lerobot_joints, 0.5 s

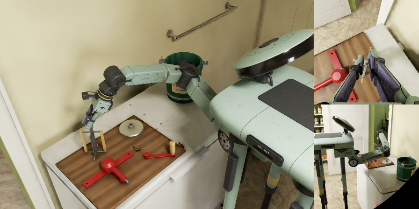R joints 12 103 -69 97 -86 77 21, 655 428 189, 20 52 -83, 93 -36 0, 11. Torso joints 611. Base. Camera -339 749 1067, 65 -44 -62, -59 -81 -4
{"j1.pos": 11.6, "j2.pos": 102.8, "j3.pos": -69.4, "j4.pos": 96.9, "j5.pos": -86.0, "j6.pos": 76.9, "j7.pos": 20.7, "grip.pos": 9, "t1.pos": 611.4, "forward.pos": 0.0, "left.pos": 0.0, "turn_left.pos": 0.0}

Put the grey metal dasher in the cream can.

{"j1.pos": 13.4, "j2.pos": 104.2, "j3.pos": -66.8, "j4.pos": 96.4, "j5.pos": -83.4, "j6.pos": 78.9, "j7.pos": 19.2, "grip.pos": 0, "t1.pos": 611.5, "forward.pos": -0.1, "left.pos": 0.0, "turn_left.pos": 0.0}
